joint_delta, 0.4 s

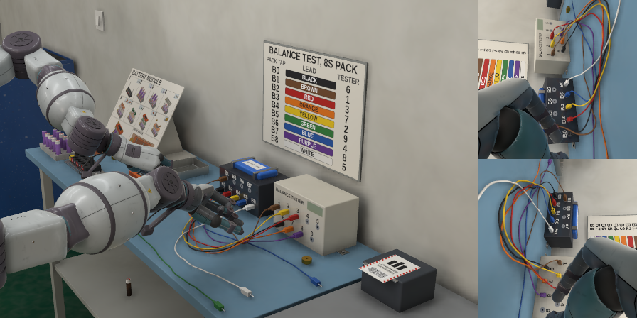R joints -27 91 59 114 56 -26 -25, 763 -528 113, 68 -42 -60, 58 81 9, 5, tips 21 40 153, 24 76 155, 9 54 93. L joints 145 15 -112 113 33 -72 47, 776 -122 116, 67 39 -63, -57 82 -10, 5, tips 21 -40 153, 24 -77 155, 9 -54 92. Torso joints 276. Base. Camera -26 -1702 763, 53 78 -32, 83 -56 0

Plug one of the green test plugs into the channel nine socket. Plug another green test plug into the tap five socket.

R509454488571268350760501t500500501i501501500m500500500 L487440514511569299596500t500500500i500500500m500500500 T502 B500500500
